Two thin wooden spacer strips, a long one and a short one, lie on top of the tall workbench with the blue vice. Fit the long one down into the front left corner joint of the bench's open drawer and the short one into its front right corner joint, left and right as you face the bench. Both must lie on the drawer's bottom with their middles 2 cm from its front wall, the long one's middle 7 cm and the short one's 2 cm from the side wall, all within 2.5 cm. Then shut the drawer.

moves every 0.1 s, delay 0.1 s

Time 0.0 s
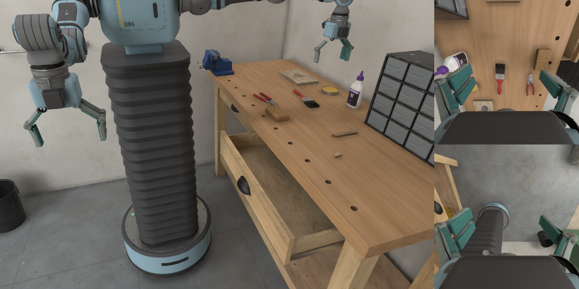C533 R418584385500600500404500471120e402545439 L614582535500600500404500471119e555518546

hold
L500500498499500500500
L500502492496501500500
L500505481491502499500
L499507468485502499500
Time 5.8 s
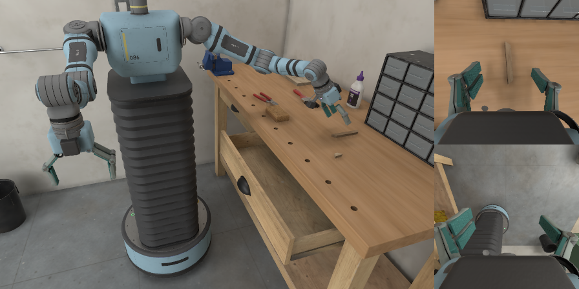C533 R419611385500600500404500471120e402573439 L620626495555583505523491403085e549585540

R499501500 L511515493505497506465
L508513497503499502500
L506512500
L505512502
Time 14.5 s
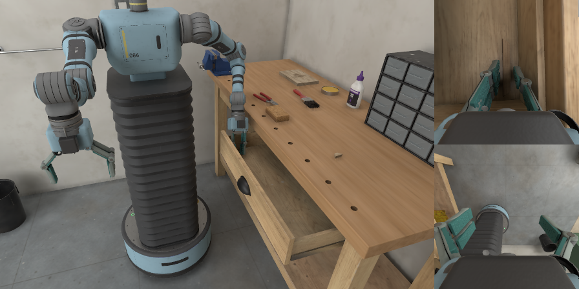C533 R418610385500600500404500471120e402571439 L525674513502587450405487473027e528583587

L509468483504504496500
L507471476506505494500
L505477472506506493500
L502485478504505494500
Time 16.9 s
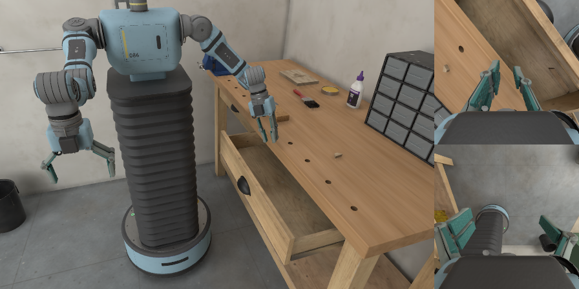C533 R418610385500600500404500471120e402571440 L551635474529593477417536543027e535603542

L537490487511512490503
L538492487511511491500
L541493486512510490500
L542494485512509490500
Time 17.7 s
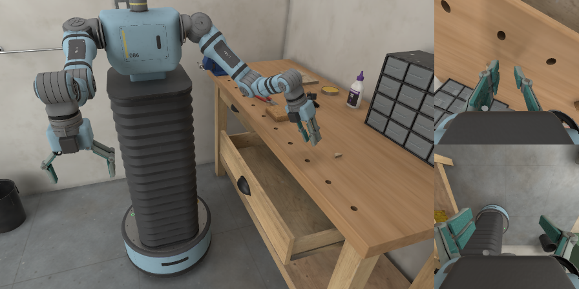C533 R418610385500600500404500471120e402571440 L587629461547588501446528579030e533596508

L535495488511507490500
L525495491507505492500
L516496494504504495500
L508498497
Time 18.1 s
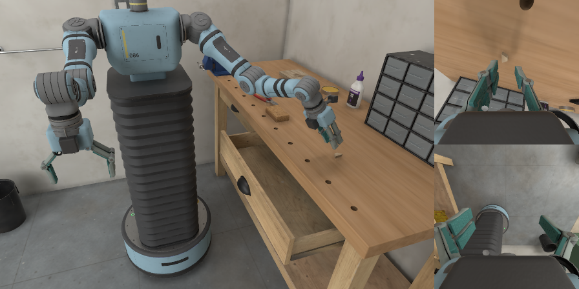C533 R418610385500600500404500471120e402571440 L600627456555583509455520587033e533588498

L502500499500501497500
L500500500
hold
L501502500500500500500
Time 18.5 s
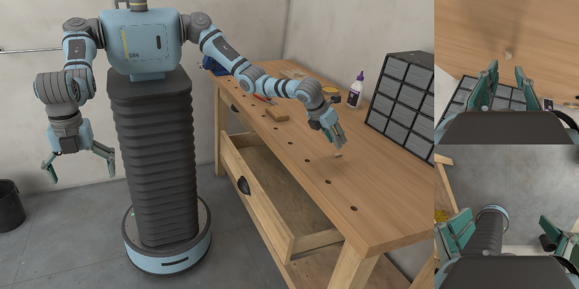C533 R418610385500600500404500471120e402571440 L602627456557581509457521588033e532588498

L506510501501501500500
L511518502502503499500
L512521502502503499500
L510520502501502500500
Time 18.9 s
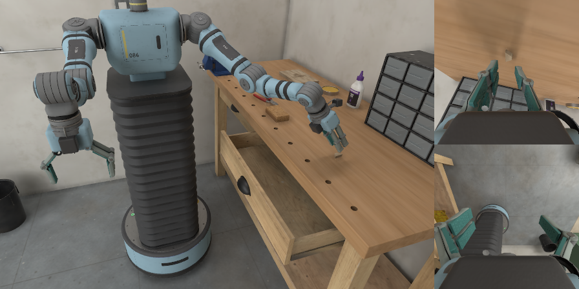C533 R418610385500600500404500471120e402571440 L605632456558581509459519589033e533586496

L506517501500502500500
L503512500
L501506499
hold
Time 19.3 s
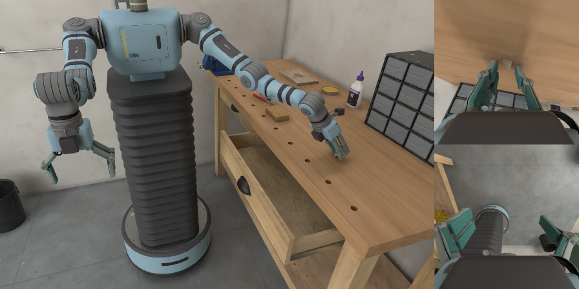C533 R418610385500600500404500471120e402571440 L607639457558581509461518590033e533583495

L500500500
L500500500500500500479
hold
L500500500
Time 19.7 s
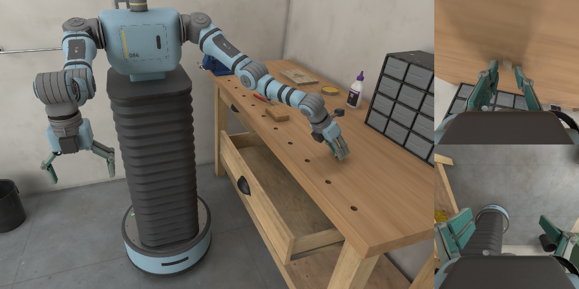C533 R418610385500600500404500471120e402571440 L607639456558581509461518590027e533583495

hold
hold
hold
L498488500
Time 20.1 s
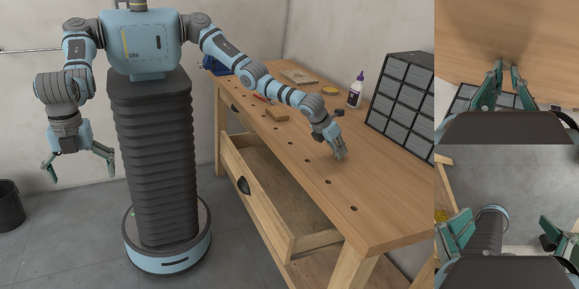C533 R418610385500600500404500471120e402571440 L607639456558581509461518590015e533583494

L496475499499499500500
L493470496493492501500
L490472492487484502500
L489480487481478504500
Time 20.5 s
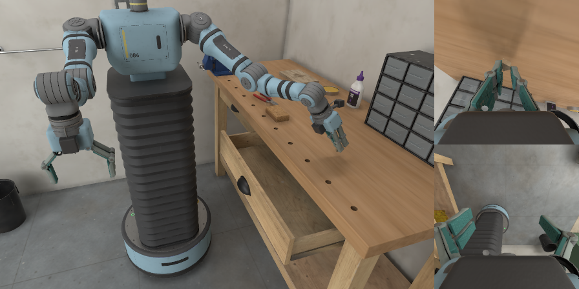C533 R418610385500600500404500471120e402571439 L604628454556582506452527583015e533585497

L488489484477473505500
L488494483475472505500
L488495482474471504500
L489495482474471505500
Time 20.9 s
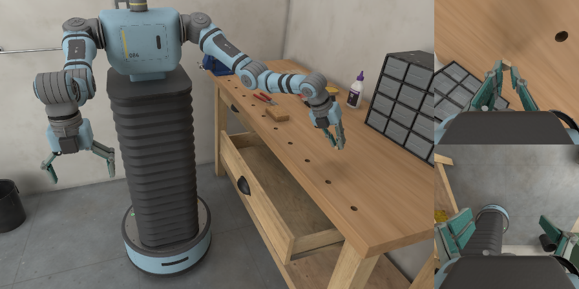C533 R418610385500600500404500471120e402571439 L599624447550587498422546543015e533583495

L488495483475472506500
L488495483476472507500
L488495482477471508500
L488495482477470509500
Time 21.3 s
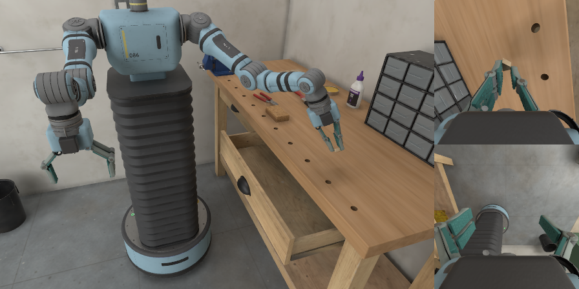C533 R418610385500600500404500471120e402571439 L594622440544589487410543489015e533583494

L488495483478471510500
L488495483478471512500
L488495483478470513500
L488495483479470513500
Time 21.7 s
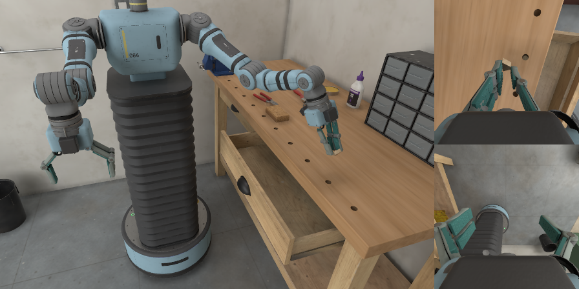C533 R418610385500600500404500471120e402571439 L589620432538589476422517440015e532582493

L488495483479470514500
L488495483480471515500
L488495483481470515500
L488495483482470516500
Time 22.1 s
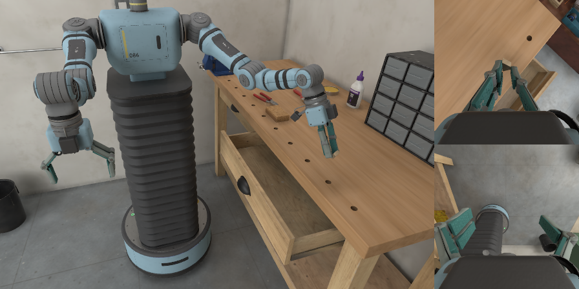C533 R418610385500600500404500471120e402571439 L584618426532589467451486414015e531582492

L488494483483471518500
L488494483483471520500
L488495483483471520500
L488495483484472520500
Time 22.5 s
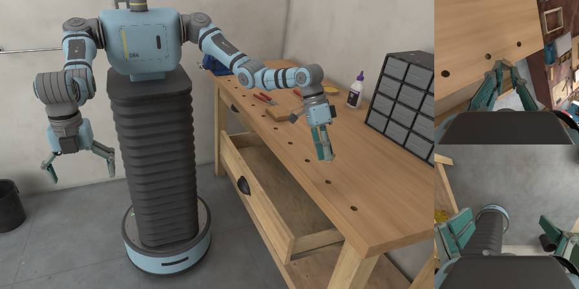C533 R418610385500600500404500471120e402571439 L578616417524587456506454412015e530581490

L489494483485472520500
L489494483485472521500
L488495483485472522500
L488495484487472523500
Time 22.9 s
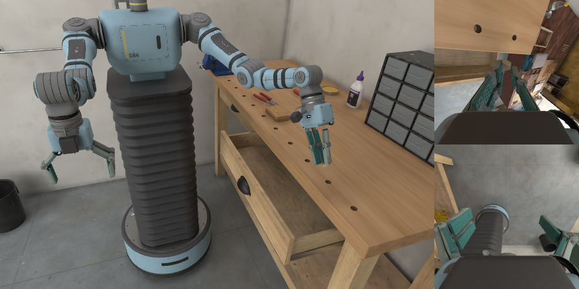C533 R418610385500600500404500471120e402571440 L573614410518583447555447436015e529580488

L488495484488473524500
L488494483488473525500
L488494483489474526500
L488495484489474527500
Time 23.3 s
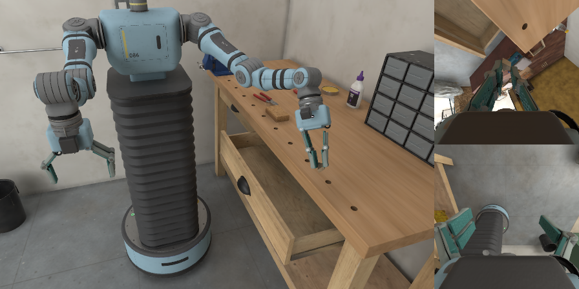C533 R418610385500600500404500471120e402571440 L569612403512579440588463469015e528578487

L488494484489474527500
L489494484490475526500
L490495485490478523500
L492497489492483517500
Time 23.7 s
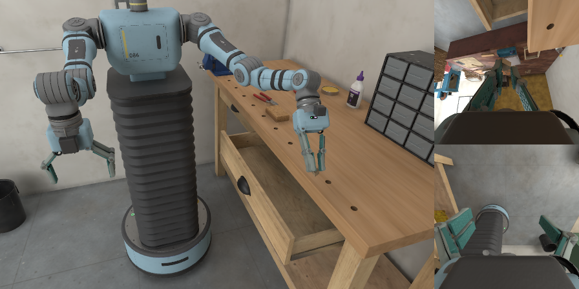C533 R418610385500600500404500471120e402571440 L563609396506572431599504512015e526577485

L495498493495488512500
L498498497498494506500
hold
hold
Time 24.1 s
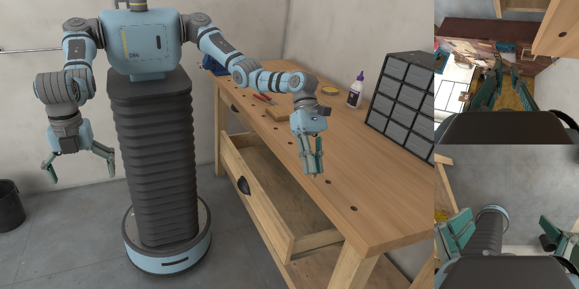C533 R418610385500600500404500471120e402571439 L562609394506569428596516523015e526578485

hold
R500501500 L500501500
R500505500e500505500 L500505500e500505500
R500510500e500511500 L499510500e500511500
R500515500e500516500 L499515500e501517501
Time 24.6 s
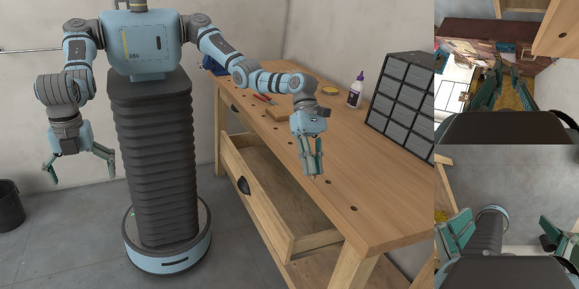C533 R418612385500600500404500471120e402573440 L562611394506569428596515523015e526580485

R500518500e500519500 L500518500e501519500
R500523500e500523500 L500523500e501521501
R500526500e500524501 L500526500e500522501
R500525501e500523501 L500525500e500522501
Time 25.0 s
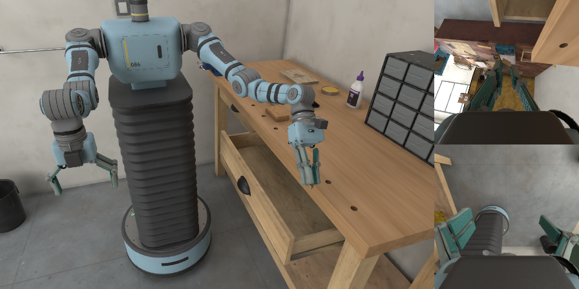C533 R418622385500600500404500471120e402583440 L562621394506569428596515522015e526589485

R500521501e500521500 L500521500e500521501
R500518500e500519500 L500518501e501520500
R499518500e500519500 L500518501e501520500
R499520500e500520500 L500520500e501520500
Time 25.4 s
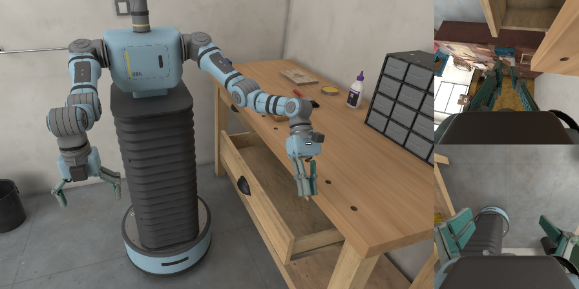C533 R418631385500600500404500471120e402591440 L562630394506569428596515523015e526598485

R500521500e500521500 L500521500e500521500
R500520500e500521500 L500520500e500521500
R500520500e500521500 L500520500e501521500
R500521501e500522500 L500521500e500522500
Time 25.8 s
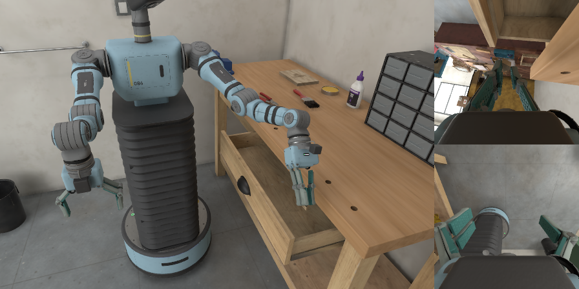C533 R418640385500600500404500471120e402601440 L562639394506569428596515523015e526607485

R500521501e500522500 L499521500e500522501
R500521500e500521500 L499521500e500521501
R500521500e500521500 L500521501e501521501
R500521500e500521500 L500520500e501521500
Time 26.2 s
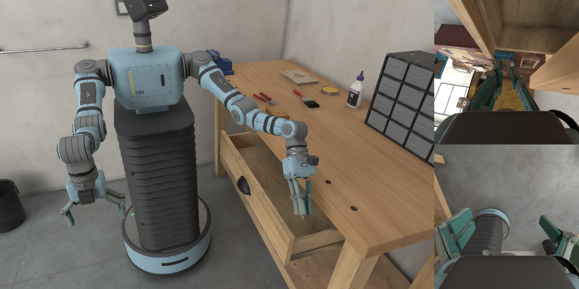C533 R418648385500600500404500471120e402608440 L562647394506569428596515523015e526614485

R500520500e500521500 L500520500e501521500
R500522500e500522500 L500522500e500522500
R500521500e500522500 L500521500e501522501
R500521500e500522500 L500521500e501522501
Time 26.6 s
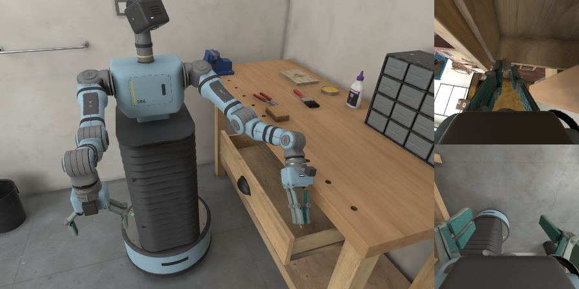C533 R418659385500600500404500471120e402619440 L562658394506569428596515523015e526626485

R500520500e500522500 L500520501e501522500
R500517501e500520499 L500517501e501521500
R500511500e500513499 L500511500e501514500
R499506500 L500506500
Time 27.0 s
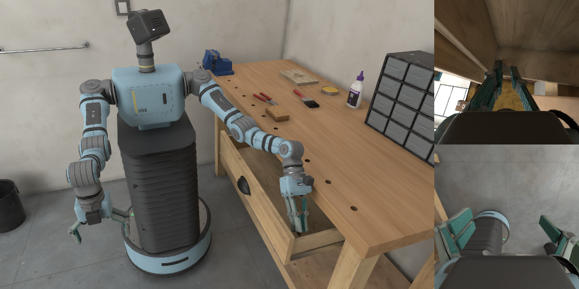C533 R418666385500600500404500471120e402627439 L562665394506570428596515523015e526634485

hold
hold
hold
hold
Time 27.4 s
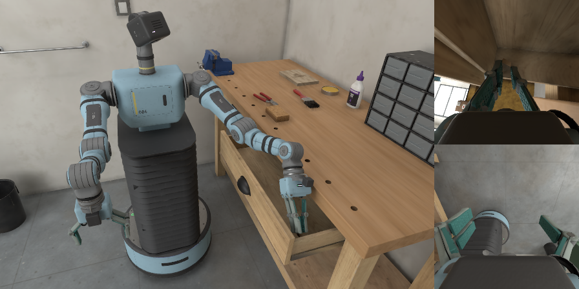C533 R418666385500600500404500471120e402628439 L562665394506569428596515523015e526634485

L498511499
L497521498
L497526497499500501500
L498525498
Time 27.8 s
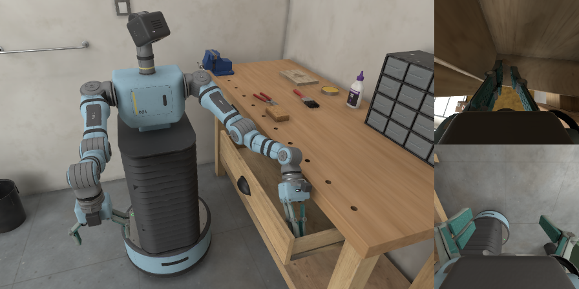C533 R418666385500600500404500471120e402628439 L561672393505569428596516522015e525635484

L499520499
L499514500500500499511
L500507501
hold
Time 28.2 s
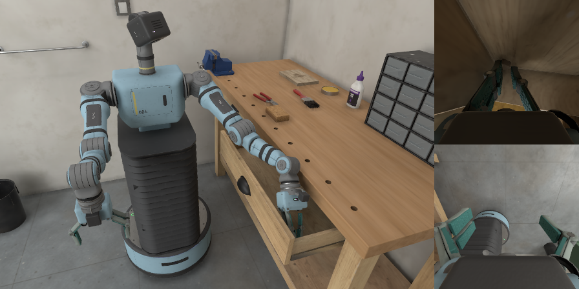C533 R418666385500600500404500471120e402628439 L561678393505569428596516522026e524636484

hold
hold
hold
L500490500
L501476501
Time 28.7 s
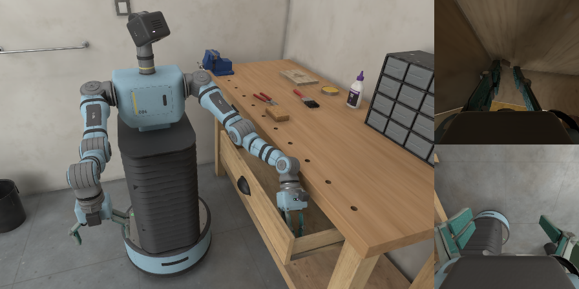C533 R418666385500600500404500471120e402628439 L561677393505569428596516522026e524636484

L503462502
L504453502
L503447502501501500500
L502448502503503498500
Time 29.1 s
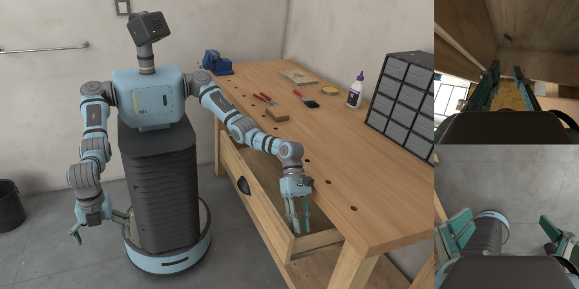C533 R418666385500600500404500471120e402628439 L562659394505569428596515522026e526632484

L496460504507506495500
L490476506511508492500
L487488506512509490500
L485496506513510490500
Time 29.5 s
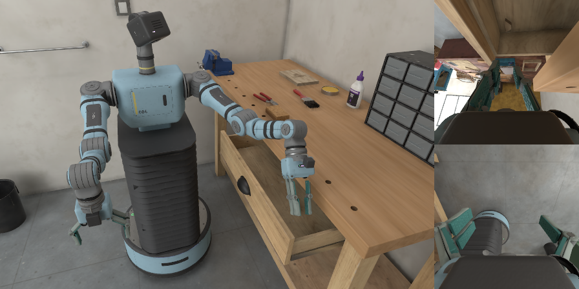C533 R418666385500600500404500471120e402628439 L559647396506577437599502513026e525622480

L485499506513510490500
L484499507513510490500
L484500507513510489500
L485500507513510490500
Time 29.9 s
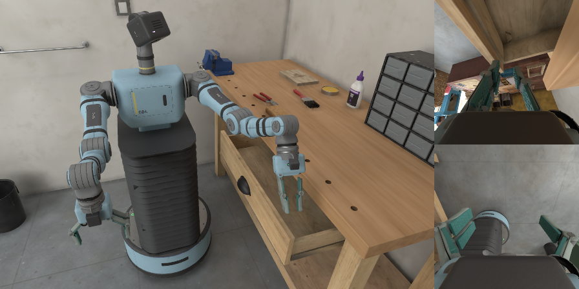C533 R418666385500600500404500471120e402628439 L554647398510585449599488499026e521620477

L485499507513510490500
L485499507514510490500
L486499506513510490500
L485500506513510490500
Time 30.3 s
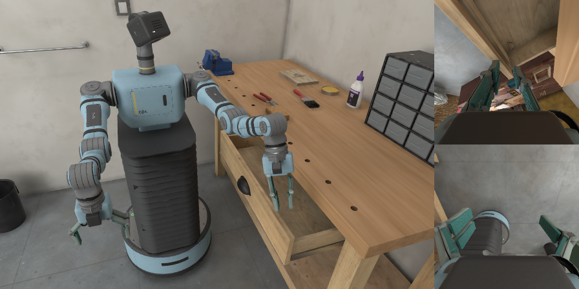C533 R418666385500600500404500471120e402628440 L547647401518592465594473479026e514616472

L485499507513510490500
L486499507513510490500
L486499507513510490500
L486500507513510489500
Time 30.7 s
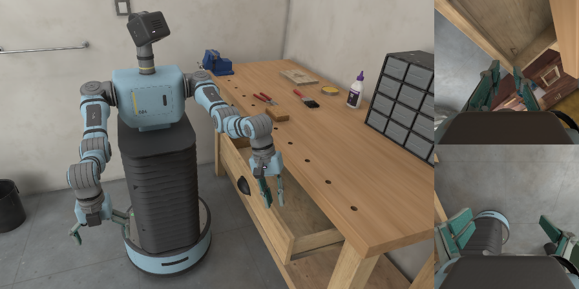C533 R418666385500600500404500471120e402628440 L541646404528594479585465459026e507614469

L486499507513509490500
L486499506513509490500
L486499506513510490500
L485499507513510490500
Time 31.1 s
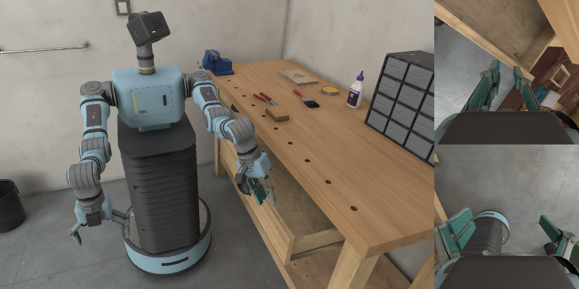C533 R418666385500600500404500471120e402628440 L535646406540591491572462441026e499614467

L486500507513509490500
L486502506512509490500
L487513506511509491500
L489528505510508492500
